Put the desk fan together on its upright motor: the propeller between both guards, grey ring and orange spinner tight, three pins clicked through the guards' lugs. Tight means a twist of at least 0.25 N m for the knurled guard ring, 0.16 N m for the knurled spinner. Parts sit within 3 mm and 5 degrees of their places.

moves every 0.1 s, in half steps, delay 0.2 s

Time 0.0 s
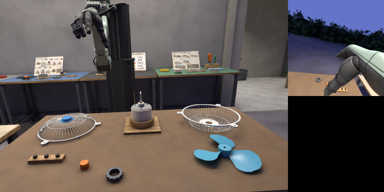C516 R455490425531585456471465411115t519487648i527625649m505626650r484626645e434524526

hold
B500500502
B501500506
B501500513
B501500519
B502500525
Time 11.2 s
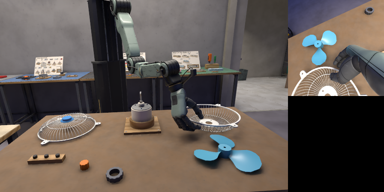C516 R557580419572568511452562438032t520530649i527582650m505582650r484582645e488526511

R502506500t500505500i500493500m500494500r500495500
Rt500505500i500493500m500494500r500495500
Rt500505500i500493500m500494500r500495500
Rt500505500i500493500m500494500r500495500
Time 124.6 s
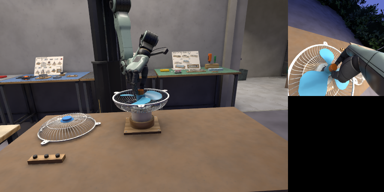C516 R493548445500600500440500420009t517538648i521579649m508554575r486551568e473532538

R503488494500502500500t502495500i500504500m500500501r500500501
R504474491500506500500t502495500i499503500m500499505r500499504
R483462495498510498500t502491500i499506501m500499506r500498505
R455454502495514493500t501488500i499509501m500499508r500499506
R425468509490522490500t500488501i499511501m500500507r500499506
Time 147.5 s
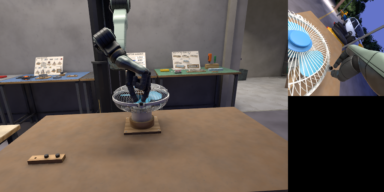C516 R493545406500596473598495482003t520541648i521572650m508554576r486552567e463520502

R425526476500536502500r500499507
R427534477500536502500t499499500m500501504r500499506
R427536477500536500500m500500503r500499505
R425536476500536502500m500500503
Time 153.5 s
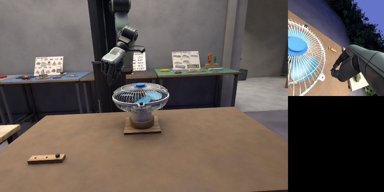C516 R459539454475597506457494410001t520542648i522569650m508554575r486552568e466534550

hold
R500502498
R502500500502500500500
hold
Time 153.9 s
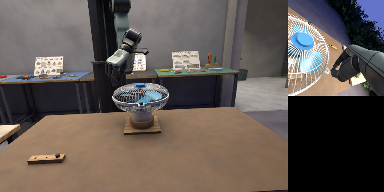C516 R462542460475597508453495412001t520542648i522569650m508554575r486552568e465534553

hold
hold
hold
R500500498
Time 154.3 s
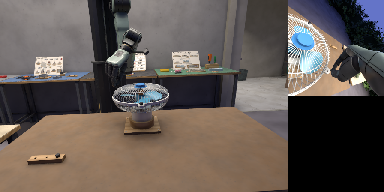C516 R462542460475596509453496412001t520542648i522569650m508554575r486552568e465534552

R500502498
R500508500
R500516500
R500522500
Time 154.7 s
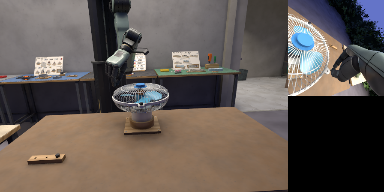C516 R462542460475596509453496412001t520542648i522569650m508554575r486552568e465534552

R500520500
R500516500
R500514500
R502512502
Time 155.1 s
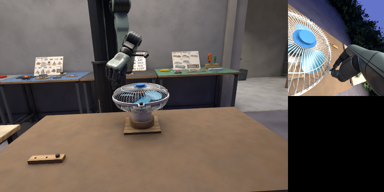C516 R462546460475596509453496412001t520542648i522569650m508554575r486552568e465534554

R502510502
R500510502
hold
hold
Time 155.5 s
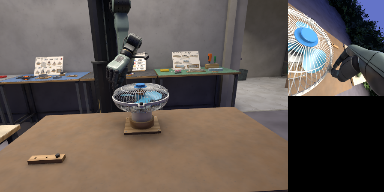C516 R462548460475596509453496412000t520542648i522569650m508554575r486552568e464534556

R502504500
R502504500500500500500
hold
hold
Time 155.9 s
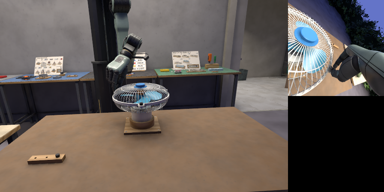C516 R462548460475596509453496412000t520542648i522569650m508554575r486552568e464534556

R500510502t504519494i503480492
R500516502t504520493i503478491
R500518502t504521493
R500518502
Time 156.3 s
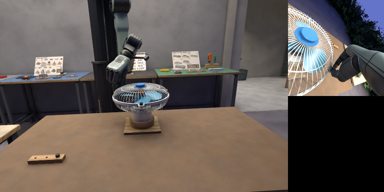C516 R463549460475596508453495412000t520542648i522569650m509554575r486552568e464534556

hold
hold
Rt502511497i502489496
R500510500t500499500i500499500
R500506500i500501500
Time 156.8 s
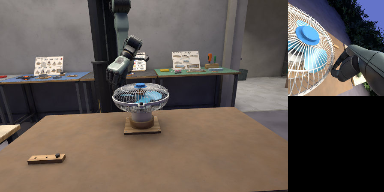C516 R463550460475596508453495412000t520542648i522569650m509554575r486552568e464534557

R500500500
R500486500t501500500i500501500
R497468495t501499500i500501500
R488446477500496500500t500496500i499504500
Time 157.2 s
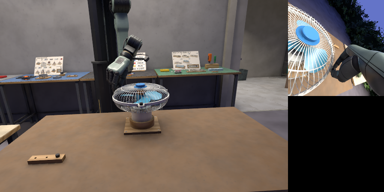C516 R463550460475596508453495412003t520540648i521570650m509554575r486552568e464534557

R477442457500492500500i499505500m500499505r500498504
R465472433500488500500r500499506
R456508419500484500500i500502500m499499509r500499506
R452530416500484500500i500501500m499500506r500499506
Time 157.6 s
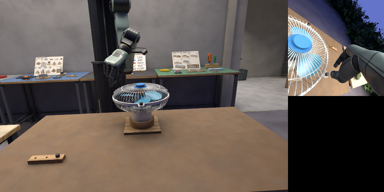C516 R460540455475596508456495410008t520537648i521574650m509553577r486551569e466534548

R454538417498484500500m500501505r500499505
R458544419498484502500m500500503r500499504
R457548421498484502500m500500503
R457552421496484499500
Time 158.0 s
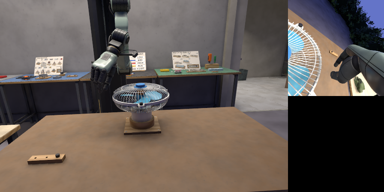C516 R450544437475597506467497406010t520536648i521577650m508553585r487549577e466533537

R457552421496484499500m500500502r500500501
R457552423498486502500
R457552421498486502500
R459552422496484499500
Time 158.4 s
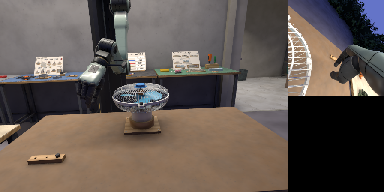C516 R440555419474597503478497402009t520536648i521577650m508553588r487549579e463531528

R459552422496484499500
R459552423496484499500
R461550426496486499500
R463546432498486502500
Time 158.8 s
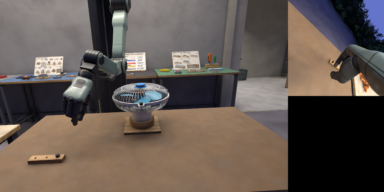C516 R431567401474596500489497401009t520536648i521577650m508552589r487549580e458526516

R467542437498486502500
R473534448496490499500
R480524462496492499500
R489516480
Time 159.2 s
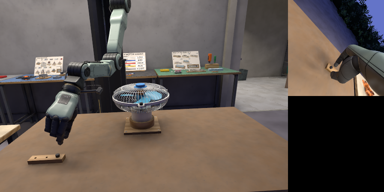C516 R422577386473596497500497400009t520536648i521577650m508552589r487549580e452518502

hold
hold
hold
hold
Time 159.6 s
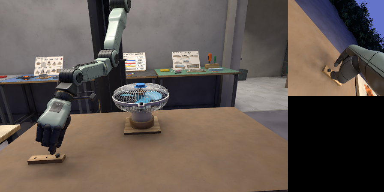C516 R419580380474596495503496400009t520536648i521577650m508552589r487549580e449514496

hold
R502516498
R502530500t499500501i500498500
R500530500t499503501i500495500
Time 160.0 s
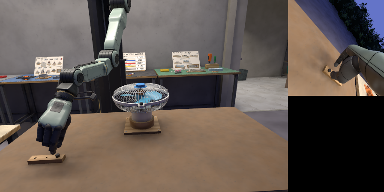C516 R419581380474596495503495400009t520536648i521577650m508552589r487549580e450515496

R500520500
R500510500t500505500i501495500
Rt500506500i501495500
Rt500506500i500495500
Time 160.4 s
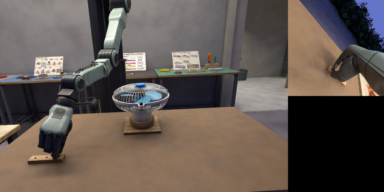C516 R420586380474596495503496400005t519538649i521573650m508552589r487549580e449514495

Rt500504499i500496499
Rt501509496i501490496m500500497r500500497
Rt502515494i503484494m500500496r500500496
Rt502517494i503484494m500500496
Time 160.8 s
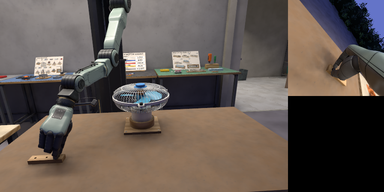C516 R420586380474596495503495400001t519541649i521570651m508552589r487549580e449514495

R500494500i503484494m500500496r500500497
R500488502m500500496r500500497
R502478502m500500496r500500497
R507468505m500500496r500501497
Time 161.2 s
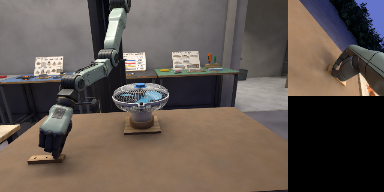C516 R420586380474596495503495400000t519542648i522569650m508553583r487549575e449514495

R525460519502496500500
R541454534502494500500m500500497r500501497
R552448540500492500500
R561444546500492500500m500501497r500501497
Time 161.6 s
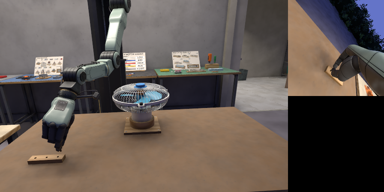C516 R423578383474596494505496400000t519542648i522569650m508553579r487550571e451516499

R564440550502492500500
R568438553502490498500
R570436553502490498500
R570436553502490500500
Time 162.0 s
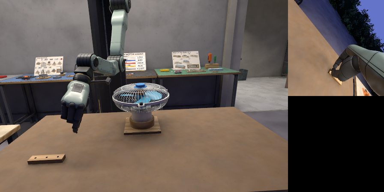C516 R436565394474596492512495401000t519542648i522569650m508554576r486551568e457524510

R570434553502490500500
R570434553502490498500
R570436551502490498500
R570436551502490498500
